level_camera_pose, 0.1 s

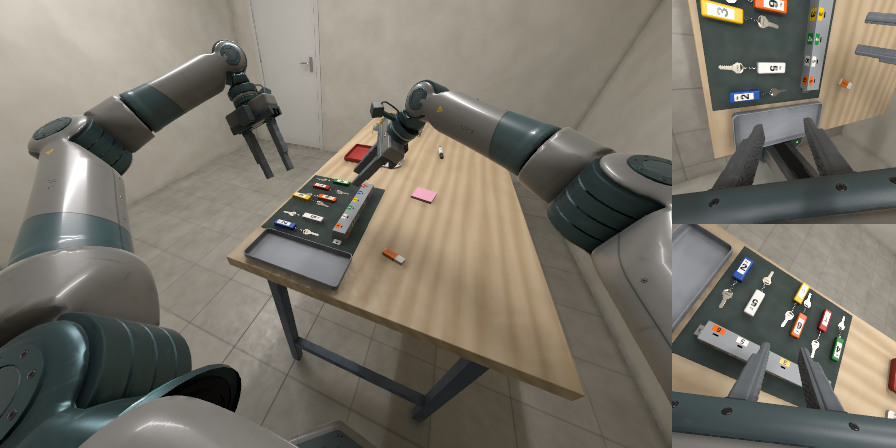R 66 318 599, -49 82 30, 13 -28 95, 41. L -153 274 550, 37 86 -34, 89 -44 -15, 57. Camera 468, 0 64 76, 100 0 0
R516580400451582530513472595041 L462569388537586466589456485057

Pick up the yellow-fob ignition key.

R508586405444575535530479593041 L464569388542582461587451492050
